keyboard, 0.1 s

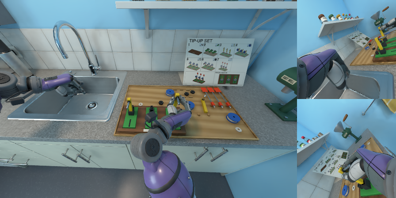R 116 280 288, 9 5 99, 99 9 -10, 9, tips 15 34 124, 25 57 125, 6 59 125, -10 43 56. L -318 309 369, 42 87 27, -64 49 -59, 0, tips 21 -44 80, 17 -48 125, 6 -43 74, -10 -40 66. Base. Head 2 44. Camera 424, 0 69 72, 100 0 0

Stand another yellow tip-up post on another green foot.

R> f2 x9
